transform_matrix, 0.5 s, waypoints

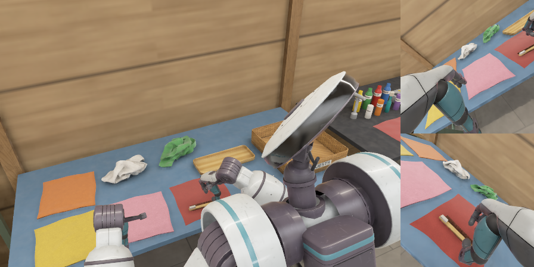R 636 13 865, 0 -1 -100, 99 17 0, 23, tips 24 28 134, 25 89 135, 9 54 93. L 501 426 957, 0 0 -100, -100 0 0, 119, tips 21 14 152, 30 -130 154, 6 -130 154. Base. Camera -342 420 1898, 78 -30 -55, -38 -92 -4
right matrix: -0.172 0.985 0.001 0.636 0.985 0.172 -0.010 0.013 -0.009 -0.001 -1.000 0.865; gripper: 0.023; thumb: 0.024 0.028 0.134; index: 0.025 0.089 0.135; middle: 0.009 0.054 0.093
left matrix: 0.000 -1.000 0.000 0.501 -1.000 0.000 -0.001 0.426 0.001 0.000 -1.000 0.957; gripper: 0.119; thumb: 0.021 0.014 0.152; index: 0.030 -0.130 0.154; middle: 0.006 -0.130 0.154
base: 0.000 0.000 0.000

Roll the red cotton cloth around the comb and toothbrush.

right matrix: -0.335 0.942 -0.006 0.630 0.942 0.335 -0.002 0.003 0.000 -0.006 -1.000 0.867; thumb: 0.024 0.027 0.134; index: 0.025 0.088 0.135
left matrix: 0.000 -1.000 0.000 0.501 -1.000 0.000 0.000 0.426 0.000 0.000 -1.000 0.957
